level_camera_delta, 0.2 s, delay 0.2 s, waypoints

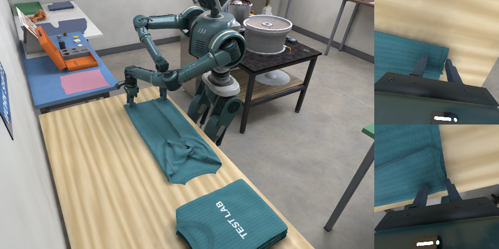R -128 922 1467, 0 100 0, -44 0 90, 43. L -320 920 1379, -13 99 -5, -44 -1 90, 45. Base. Camera 1751, 1 61 79, 100 -2 0

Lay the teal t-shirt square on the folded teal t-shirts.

R500516500499502500500 L498514496499499500497 B500500500
